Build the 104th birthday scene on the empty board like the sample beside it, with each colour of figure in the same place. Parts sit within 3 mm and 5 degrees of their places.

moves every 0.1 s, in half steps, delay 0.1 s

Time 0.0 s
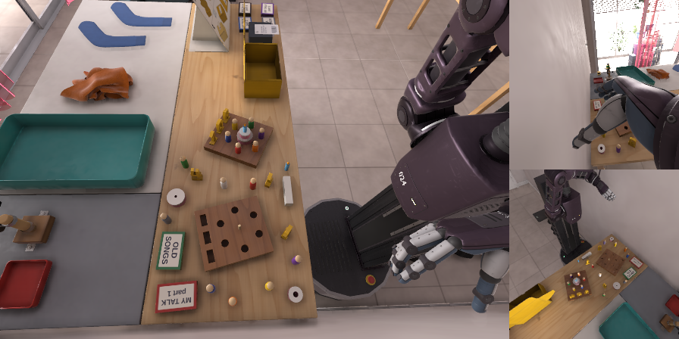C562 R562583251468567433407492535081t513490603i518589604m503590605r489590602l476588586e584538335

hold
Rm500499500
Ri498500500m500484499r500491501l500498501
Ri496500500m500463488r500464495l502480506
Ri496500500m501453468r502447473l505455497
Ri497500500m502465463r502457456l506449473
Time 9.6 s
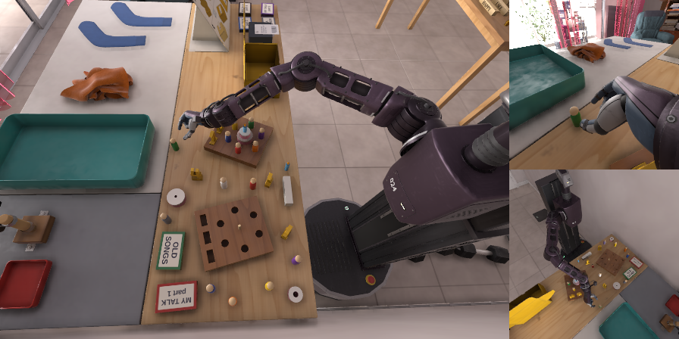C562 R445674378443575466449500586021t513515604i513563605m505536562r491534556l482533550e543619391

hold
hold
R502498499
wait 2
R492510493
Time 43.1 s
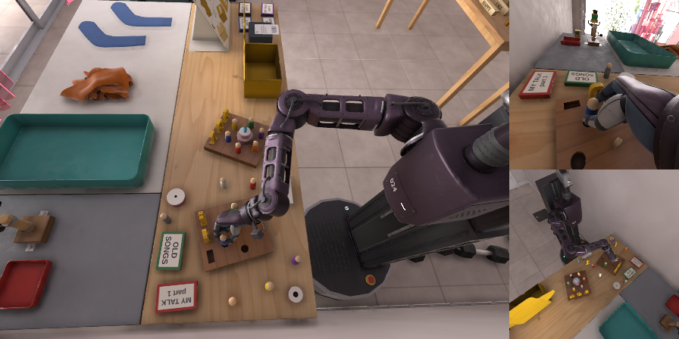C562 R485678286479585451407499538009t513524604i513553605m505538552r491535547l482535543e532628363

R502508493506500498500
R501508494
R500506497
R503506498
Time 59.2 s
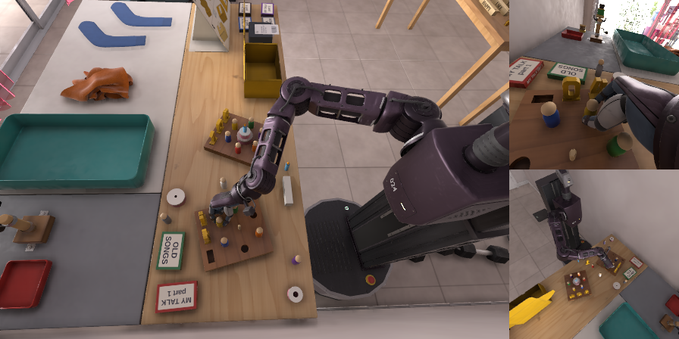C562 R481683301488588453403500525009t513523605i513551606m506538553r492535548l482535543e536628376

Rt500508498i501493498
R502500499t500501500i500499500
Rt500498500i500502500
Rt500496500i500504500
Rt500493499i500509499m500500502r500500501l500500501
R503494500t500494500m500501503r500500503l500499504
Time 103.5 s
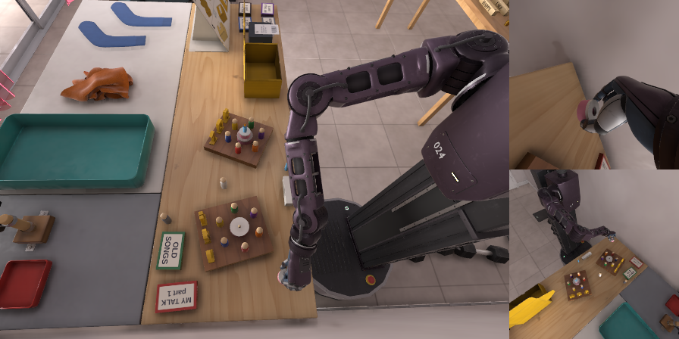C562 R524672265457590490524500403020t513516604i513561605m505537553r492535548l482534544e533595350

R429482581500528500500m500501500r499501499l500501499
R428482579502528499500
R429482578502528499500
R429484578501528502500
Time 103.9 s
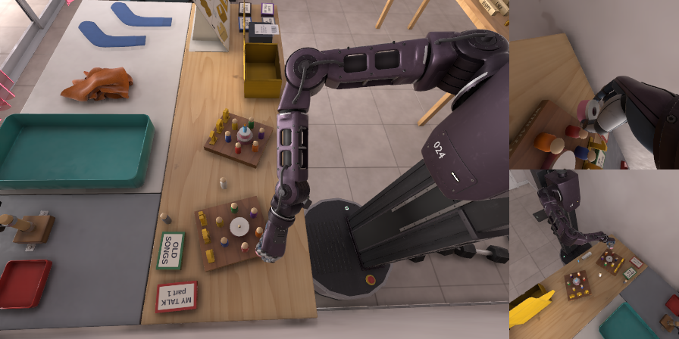C562 R510669282457590498504500400021t513516604i513561605m505538553r491536547l482535543e533591362

R432494576501526502500
R449508558500520500500
R472526529500510500500
R492532509501504502500
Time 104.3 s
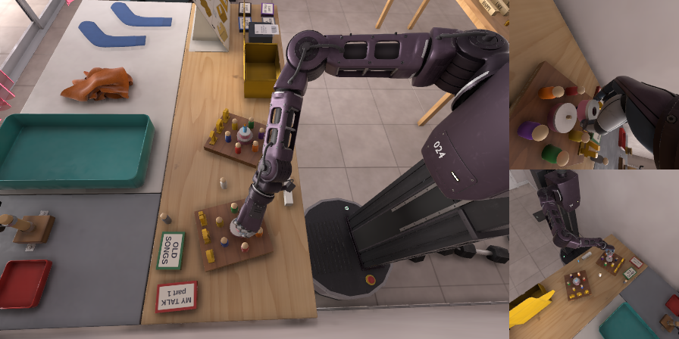C562 R498668295457590505489500401021t513516604i513561605m505538553r491536547l482535543e534590369

R502526499
R503516498
R502510499
R502506499
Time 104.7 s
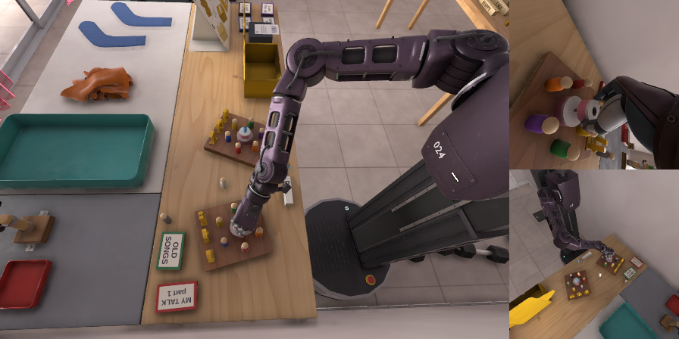C562 R497673296457590506488500401021t513516604i513561605m505538553r491536547l482535543e535595368

hold
hold
hold
R503502498
R503506498
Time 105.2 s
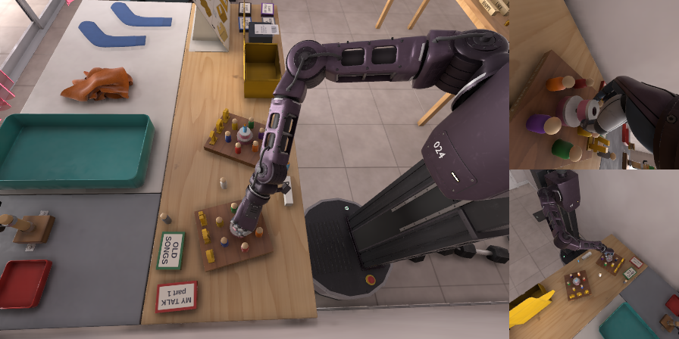C562 R497674297457590506488500401021t513516604i513561605m505538553r491536547l482535543e535595368

R504510499498500501500
R502510499
R502510499
R502508499
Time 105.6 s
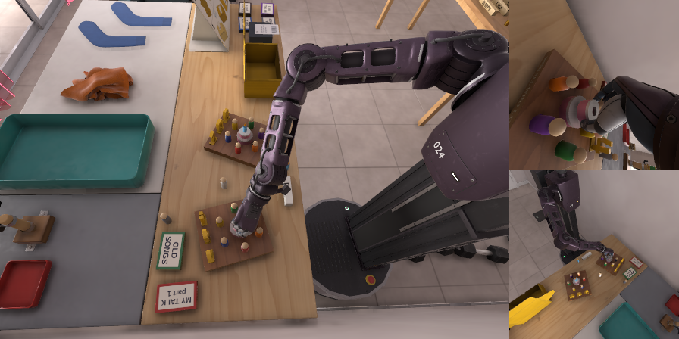C562 R497676296456590505488499401021t513516604i513561605m505538553r491536547l482535543e536598368

R502508499
R502506499500500500500
R502506499
hold
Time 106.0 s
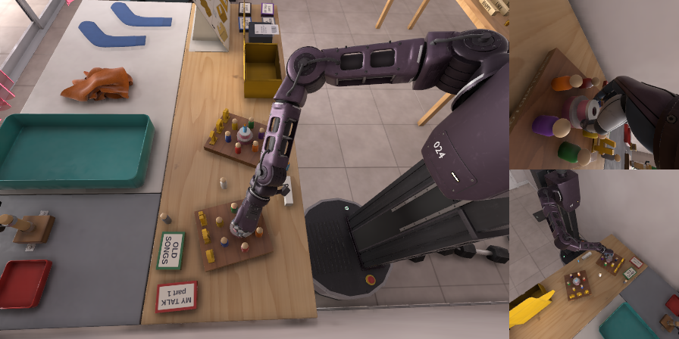C562 R497678296456590505488499401021t513516604i513561605m505538553r491536547l482535543e536599368

hold
Rt501513498
R503500498t500506499i500494499
R503502498t500499500i500501500
Rt500498500i500503500
R502500499t500496500i500504500
R502498499t500493500i500508500m500499503r500500501l500499502
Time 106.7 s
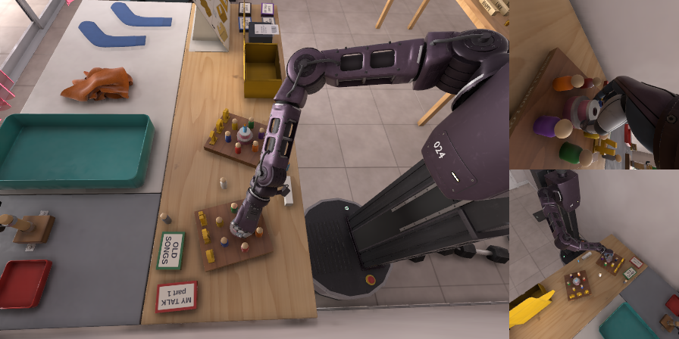C562 R497679296456590505488499401024t513514604i512563605m505538553r491536547l482535543e537600368

R504494499t500495500i500506500m500499506r500499503l500499503
R514476499m500498506r501497504l501498503
R525458503500504497500t500507500i500495500m500499507r500499507l501499506e497472522
R546458523497520490500t500507500i500491500e506476543
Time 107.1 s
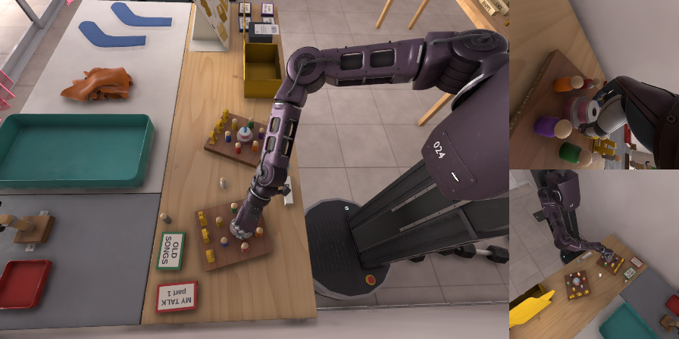C562 R498677296456590505488500401032t513509604i512569605m505537558r492534550l482534545e537599369

R563472545495534481500i500495500e520494561
R571488561492544473500t500504500i500495500l500500501e534512575
R571500569491548472500t500503500e541520575
R565506571488550471500t500503500i500497500e545522571
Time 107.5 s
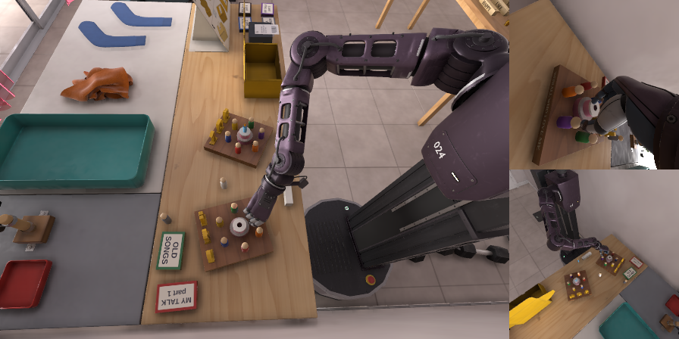C562 R509671304468594509468499405021t513516604i512562605m505536562r491534555l482533550e540597380

R559506568486550473500i500497500e550520570
R553506568483550475500t500506499i501493499m500501498r500500499l500500499e555516571
R550506567482550476500t500502500i500498500m500501500r500499500l501500500
R547506567480550480500t500506499i500494499m500500499r500500499l500500499
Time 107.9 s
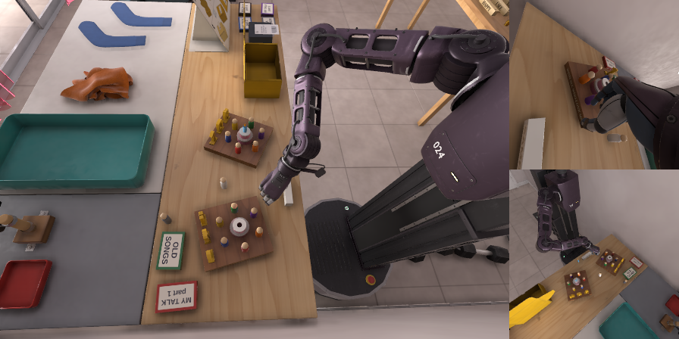C562 R522672319490599507437499422015t513519604i513558605m505536562r491534555l482533550e550601395

R545508567478550482500t500499501i500503501m500500501r500500501l500500501
R539508566476550483500i500503500
R535506564475550484500
R531506565473550488500
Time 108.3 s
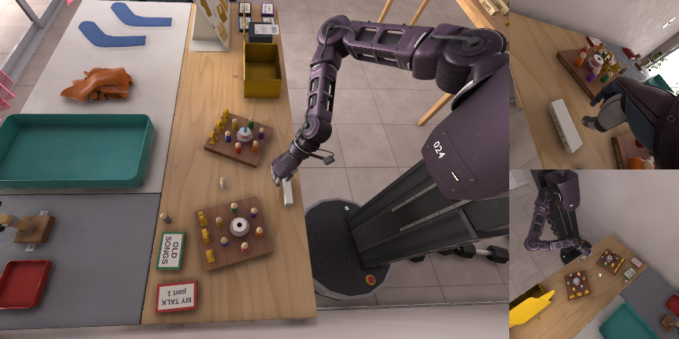C562 R532674334505599490412500453014t513520605i513558605m505537562r491534556l482533550e567602411

R528508565471550489500
R524508563471550492500
R520508561471550495500
R517508560470550498500
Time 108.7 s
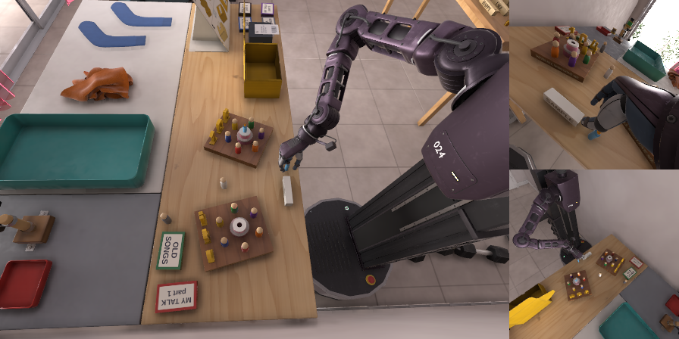C562 R537675346504595469401500486015t513520605i513559605m505537562r491534556l482533551e581600419

R514508557472548499500
R510506545476540501500
R505506532481530502500
R502504519488520501500
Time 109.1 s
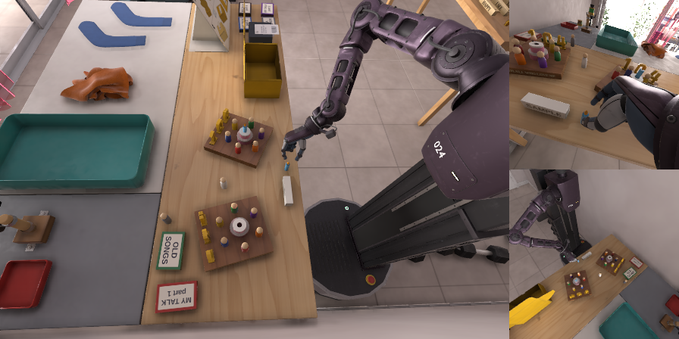C562 R539676357492587452401500516015t513520605i513559605m505537562r491534556l482533551e588597422

R501502512494512502500
R501500507497508502500
hold
R500500500
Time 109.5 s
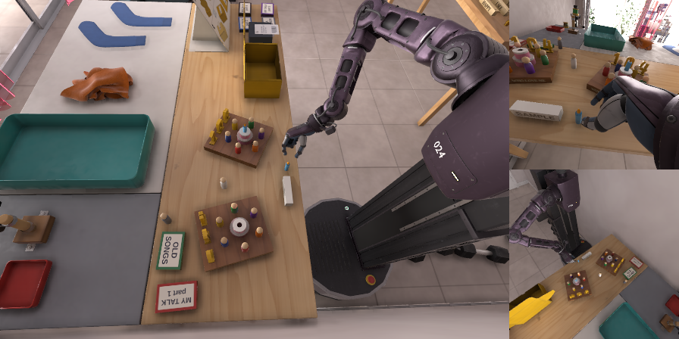C562 R539677359487585449403500524015t513520605i513559605m505537562r491534556l482533551e589597422

R499500498500502500500
hold
hold
hold
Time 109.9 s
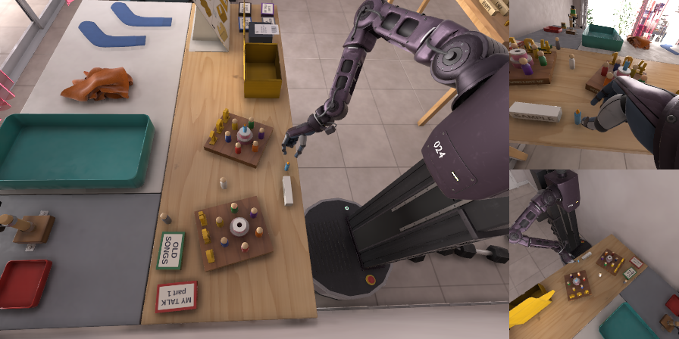C562 R539677359486585449403500526015t513520605i513559605m505537562r491534556l482533551e589597422

R496518488
R493534478e483532485
R491544472
R492538473500500500500t500507499i500497500
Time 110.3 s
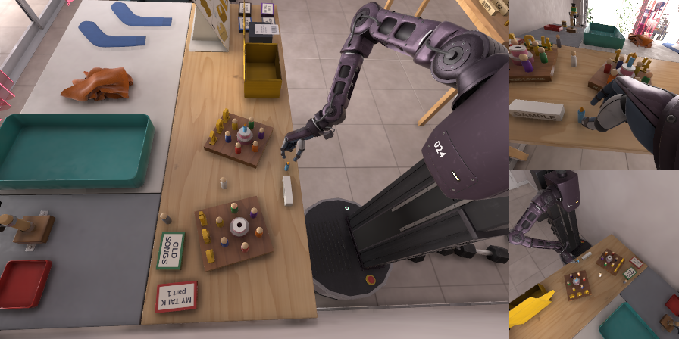C562 R538682356486585449403500526015t513520605i513559605m505537562r491534556l482533551e587603420

R497528480
R499516488t500506500i500496501
Rt500503500i500496500
Rt500503500i500495500
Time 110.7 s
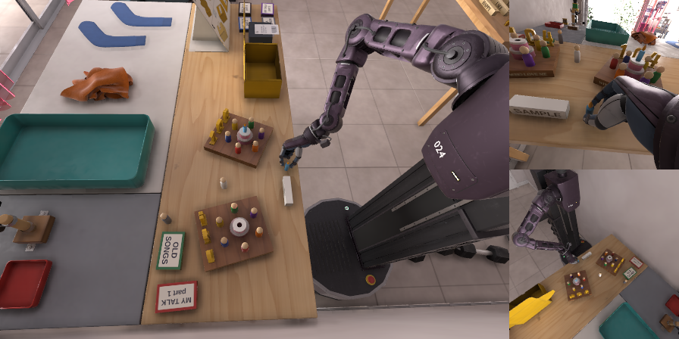C562 R537686354487585449403500526007t513527604i513555606m505537562r491534556l482533551e586607418

Rt500504500i500494500
Rt500504500i500495500
R500500497t500501499i500498499l501500499
Rt500506498i501494498m500500499r500500498l501500498
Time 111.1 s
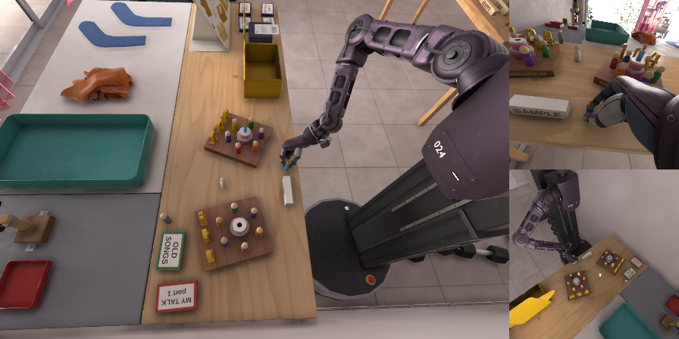C562 R537686354487585449403500526004t513528605i513551606m505537562r491534556l482533550e586607418

Rt500508497i501492497m500500497
Rt500509497r500500497l501500498
Rt501509498m500500497l500500498
R499486498m500500497r500500498
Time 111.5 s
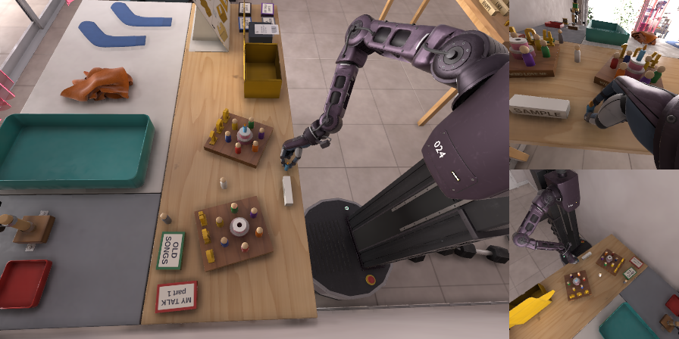C562 R537686354487585449403500526002t512529604i513551605m505537559r492534553l483533548e586607418

R498464497r500500498l500500498
R487446480
R466442453m500500497r500500498l501501498
R448450427
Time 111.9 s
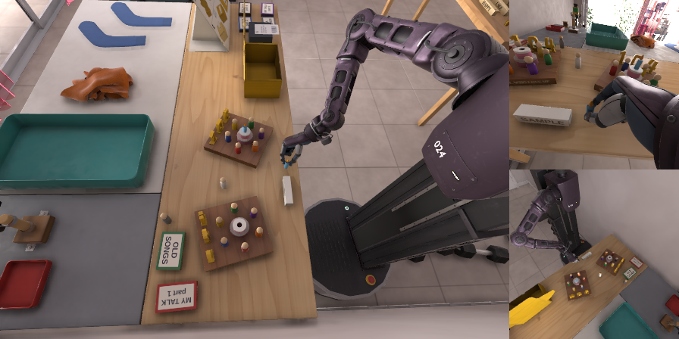C562 R536679351486585449403500526002t512529604i513551605m505537557r492534551l482533546e585604419

R435460411r500500498l500500498e438532460
R433466405m500501498r500501498l500500498e428534450
R433466405
R433466405
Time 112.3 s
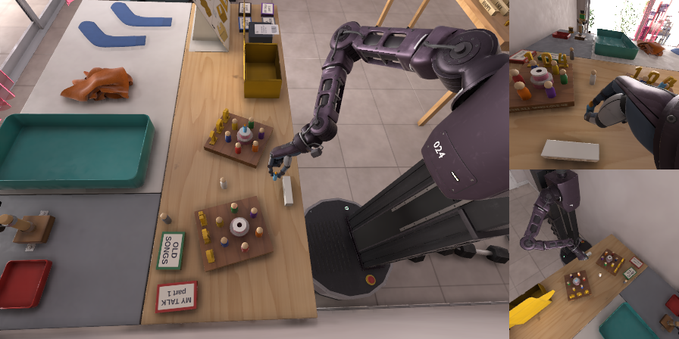C562 R521670332487585449403500525003t512529604i513551605m506538554r492534548l482534544e571611408

R432466406
R432466406
R432468406r500501499l500501500e430508420
R435470406e433500418
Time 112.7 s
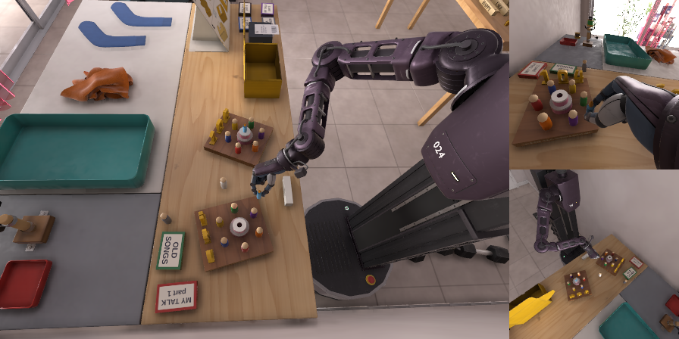C562 R509664315487585449403501525003t512529604i513551605m506538553r492535548l482534543e560615397

R436470408
R448488424
R467516452
R487532480
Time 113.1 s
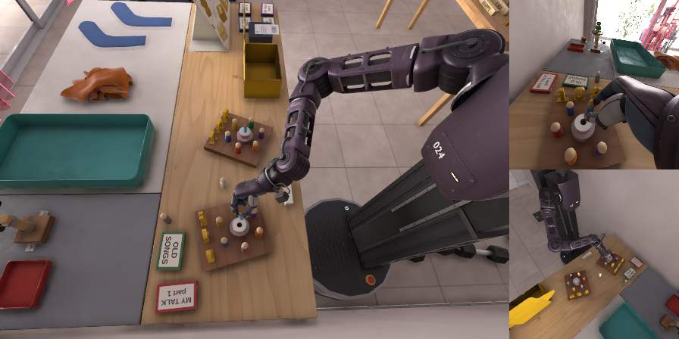C562 R497661299487585449403501525003t512529604i513551605m506538553r492535548l482535543e548615380

R499530496
R502520499
R502512499
R503506498
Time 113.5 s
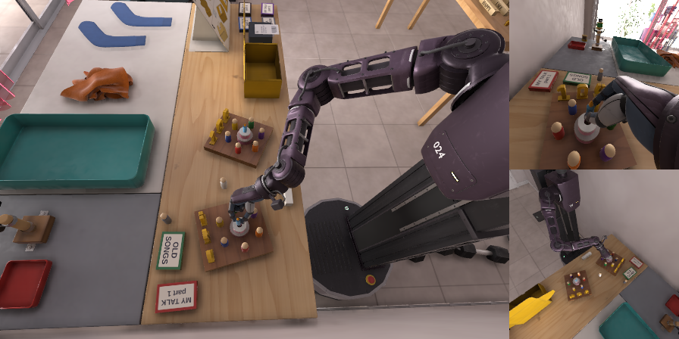C562 R496667297487585449403500525003t512529604i513551605m506538553r492535548l482535543e549618377

hold
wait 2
R502502499
R504506499498500501500
R506508498
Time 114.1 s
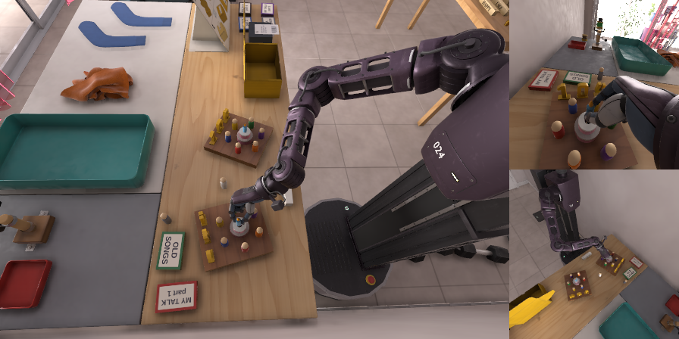C562 R496667297487585449403500525003t512529604i513551605m506538553r492535548l482535543e549619377

R504506499498500501500t502508498
R503506498
R502508499
R502510499
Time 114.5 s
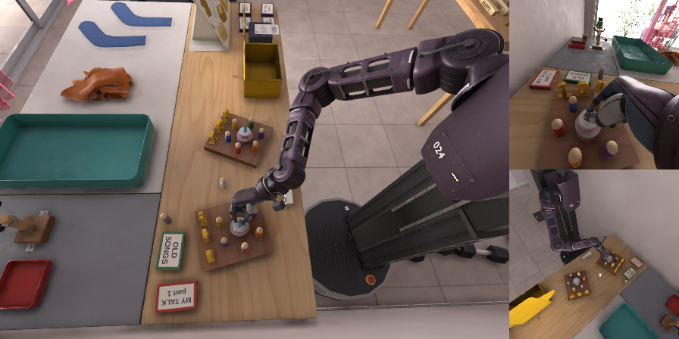C562 R497669297486584448403500525003t513529605i513551605m506538553r492535548l482535543e550620377

R502512499
R503512498
R502510499
R502508499
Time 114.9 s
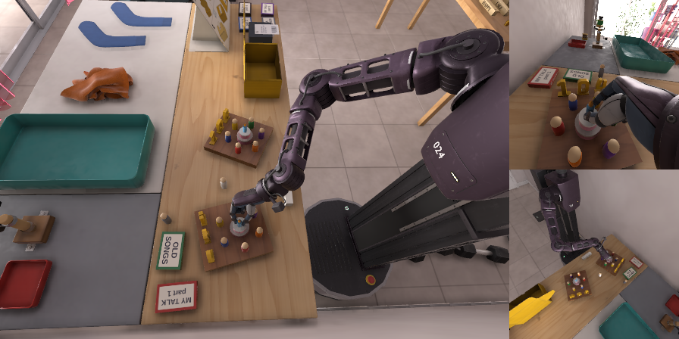C562 R497671297486584448403500525003t513529605i513551605m506538553r492535548l482535543e551621376

hold
hold
Rt501506498i501494498
R502502499t500502499i500498499
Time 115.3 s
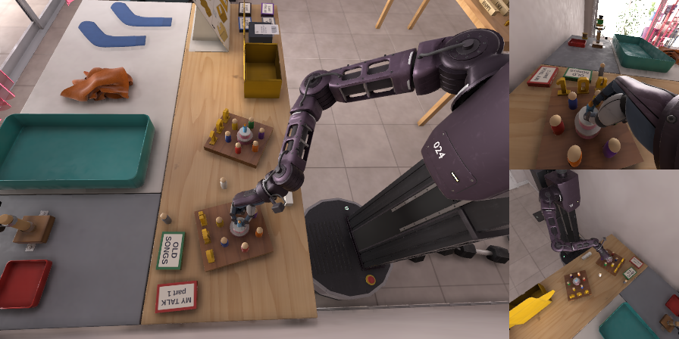C562 R497672297486584448403500525003t513529605i513551605m506538553r492535548l482535543e551622376

Rt500499500i500501500e496494501
Rt500497500i500503500
Rt500495500i500505500
R502494499t500493500i500506500m500500502r500499503l500499503
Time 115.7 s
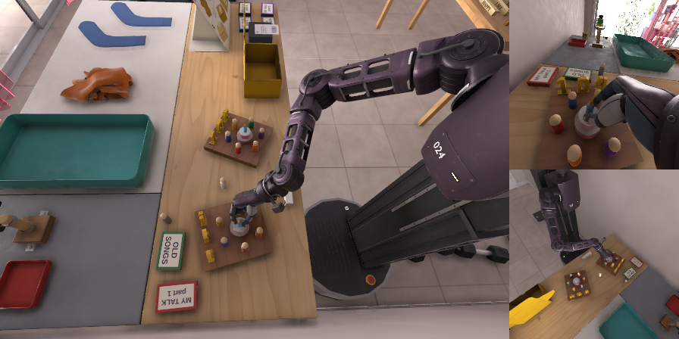C562 R497672297486584448403500525008t513526605i513554605m506538553r492535548l482535543e550621376

R506474511t500495500i500503500m500498504
R509452528t500494500i500504500m500500505
R514428547t500484500i500515500m500500505r500498503l501498503
R520414558t500482500i500517500m500500505r500498503e507448571
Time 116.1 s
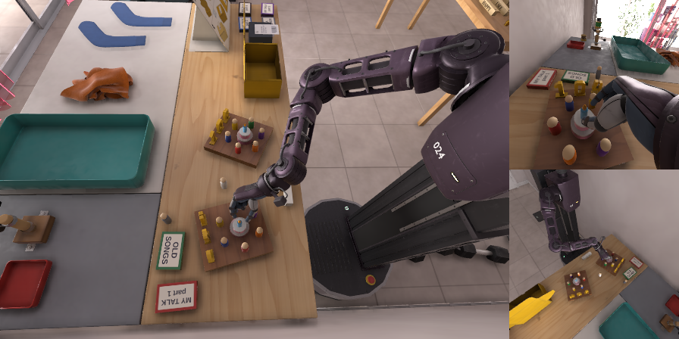C562 R498666301486584448403500526016t513520605i513559605m506537558r492534551l482534546e550619380

R526406566e512438577
R532412567r500500502l500500501
R531426559
R529448546
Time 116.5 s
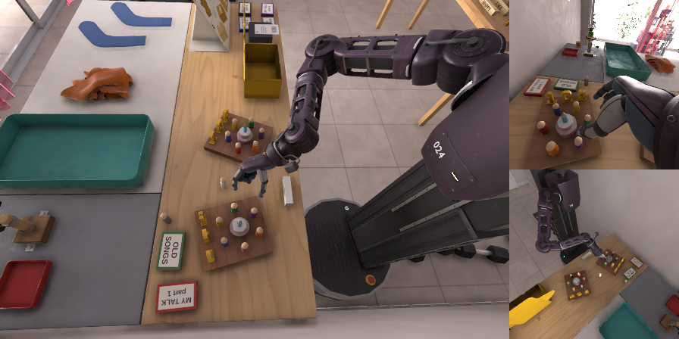C562 R503648315486584448403500526040t513503605i513575605m506537562r492533554l482532549e553608394

R522468531r500501501l500501501
R516482520
R510492513
R508496507
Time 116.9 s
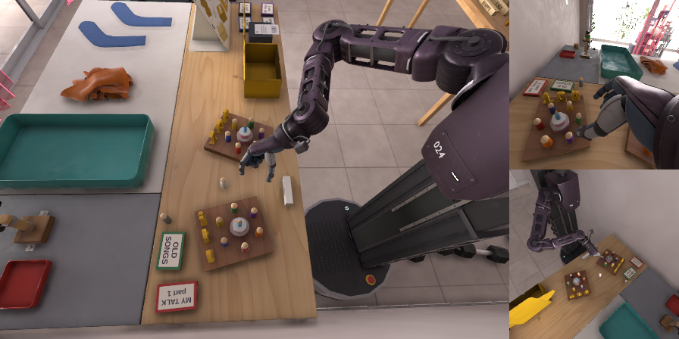C562 R507642321486584448403500525041t513503605i513575605m506537562r492534555l482533550e557602403

R504498502
hold
hold
hold
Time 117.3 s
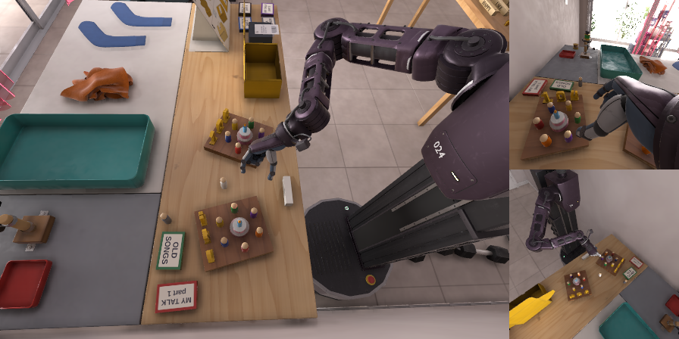C562 R508642322486584448403500525041t513503605i513575605m506537562r492534555l482533550e558602403

hold
hold
hold
hold
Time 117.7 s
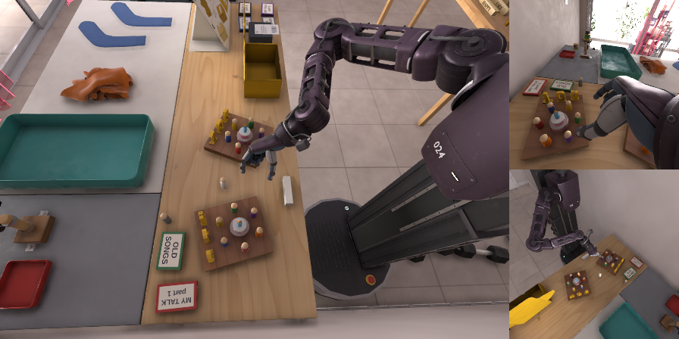C562 R508642322486584448403500525041t513503605i513575605m506537562r492534555l482533550e558602403

hold
hold
hold
hold
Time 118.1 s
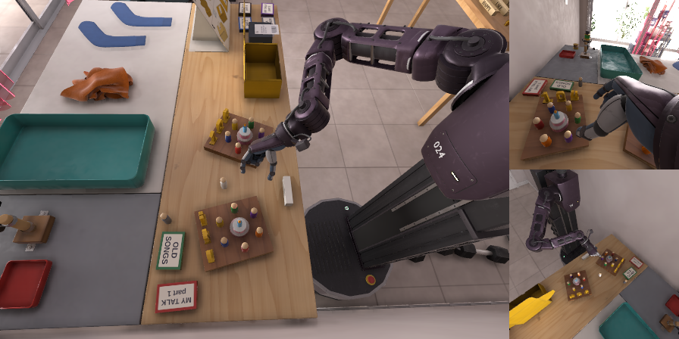C562 R508642322486584448403500525041t513503605i513575605m506537562r492534555l482533550e558602403

done
